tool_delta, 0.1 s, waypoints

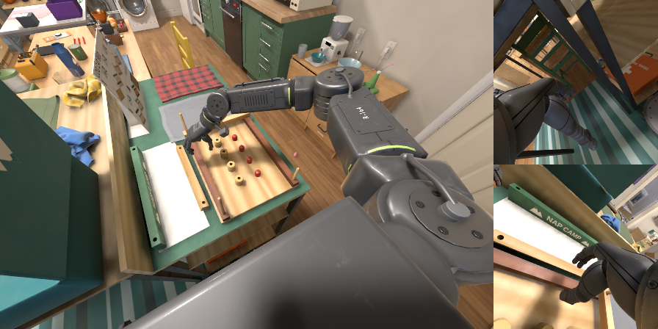R -163 490 398, 0 100 0, -98 0 -19, 53, tips 13 6 105, 20 72 106, 6 72 105, -8 34 55, -18 33 50. L -324 714 -142, 0 100 0, 47 0 -88, 81, tips 13 10 103, 18 -89 104, 3 -90 105, -11 -90 102, -24 -88 86. Base. Camera 1430, 0 83 56, 100 0 0

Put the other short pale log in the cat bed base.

R517540502499500481500t500501500i500500500m500501500r500500499l500500500 L499500500500500500500 B500500500
